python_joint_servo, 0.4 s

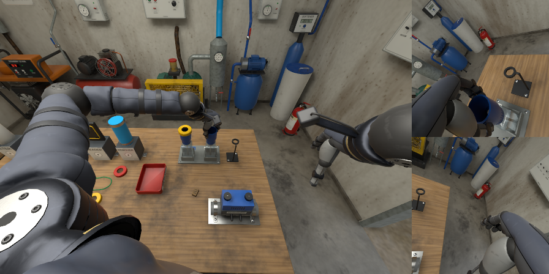R joints 111 40 -93 130 -108 88 -89, 444 -95 346, 0 0 -100, 100 0 0, 96, tips 15 -12 123, 21 106 124, 4 106 125, -13 107 122, -28 104 102. L joints 88 60 -100 108 58 -51 48, 564 251 185, -1 0 -100, -98 22 1, 44, tips 16 -16 124, 24 -75 126, 6 -75 125, -10 -41 57, -21 -40 53. Torso joints 774. Base. Camera 120 39 666, 61 33 -72, 47 -88 0
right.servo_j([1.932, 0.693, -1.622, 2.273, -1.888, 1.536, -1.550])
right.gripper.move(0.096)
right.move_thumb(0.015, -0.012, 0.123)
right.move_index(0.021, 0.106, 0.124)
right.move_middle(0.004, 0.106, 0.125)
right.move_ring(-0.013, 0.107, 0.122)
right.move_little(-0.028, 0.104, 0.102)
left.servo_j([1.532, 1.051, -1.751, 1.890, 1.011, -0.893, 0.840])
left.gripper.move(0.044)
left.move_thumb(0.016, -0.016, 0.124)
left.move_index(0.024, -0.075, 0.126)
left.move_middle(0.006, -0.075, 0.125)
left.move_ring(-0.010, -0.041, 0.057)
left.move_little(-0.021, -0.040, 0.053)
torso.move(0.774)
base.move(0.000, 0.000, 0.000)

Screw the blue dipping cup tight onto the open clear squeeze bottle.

right.servo_j([1.925, 0.694, -1.629, 2.276, -1.899, 1.532, -1.547])
left.servo_j([1.521, 1.054, -1.740, 1.697, 1.651, -0.735, -0.211])
left.gripper.move(0.029)
left.move_thumb(0.017, -0.039, 0.119)
left.move_index(0.023, -0.063, 0.124)
left.move_middle(0.006, -0.064, 0.122)
left.move_ring(-0.011, -0.042, 0.057)
left.move_little(-0.021, -0.041, 0.052)
torso.move(0.778)
